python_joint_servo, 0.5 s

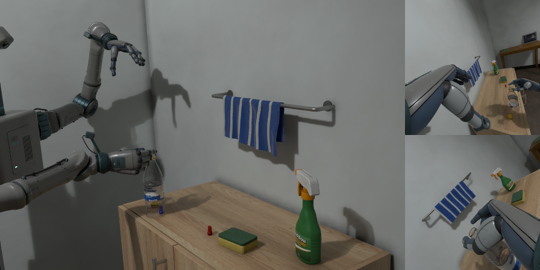R joints 66 56 103 129 -23 50 -20, 551 14 224, 41 91 -4, 91 -41 0, 17, tips 15 22 122, 15 73 123, 6 36 86, -9 31 77, -18 32 69. L joints 97 77 147 103 71 111 172, 415 281 477, 22 -41 -89, -92 21 -32, 93, tips 15 10 122, 21 -103 119, 4 -105 123, -13 -106 119, -28 -102 98. Torso joints 722. Camera 946 -1312 561, -16 97 -21, 99 15 -5
right.servo_j([1.155, 0.970, 1.794, 2.256, -0.395, 0.881, -0.355])
right.gripper.move(0.017)
right.move_thumb(0.015, 0.022, 0.122)
right.move_index(0.015, 0.073, 0.123)
right.move_middle(0.006, 0.036, 0.086)
right.move_ring(-0.009, 0.031, 0.077)
right.move_little(-0.018, 0.032, 0.069)
left.servo_j([1.689, 1.338, 2.564, 1.805, 1.248, 1.939, 3.010])
left.gripper.move(0.093)
left.move_thumb(0.015, 0.010, 0.122)
left.move_index(0.021, -0.103, 0.119)
left.move_middle(0.004, -0.105, 0.123)
left.move_ring(-0.013, -0.106, 0.119)
left.move_little(-0.028, -0.102, 0.098)
torso.move(0.722)

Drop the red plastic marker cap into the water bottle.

right.servo_j([1.329, 1.041, 1.768, 2.310, -0.039, 1.096, -0.705])
right.move_index(0.015, 0.074, 0.123)
right.move_middle(0.006, 0.037, 0.087)
right.move_ring(-0.009, 0.031, 0.078)
right.move_little(-0.018, 0.033, 0.071)
left.servo_j([1.686, 1.338, 2.563, 1.803, 1.248, 1.936, 3.009])
